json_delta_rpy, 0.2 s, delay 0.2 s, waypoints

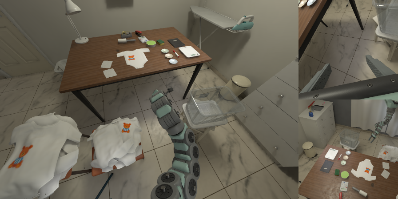R 571 -424 785, 35 -56 -75, -94 -21 -28, 95. Base. Head -40 54. Camera 276 -46 1401, 45 -37 -81, -64 -77 0

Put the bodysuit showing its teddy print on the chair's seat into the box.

{"arm": {"position": {"x": 13.6, "y": 24.1, "z": -17.9}, "rotation": {"roll": 0.0, "pitch": -0.6, "yaw": 0.2}}, "base": {"forward": 0.0, "left": -0.3, "turn_left": 0.0}}
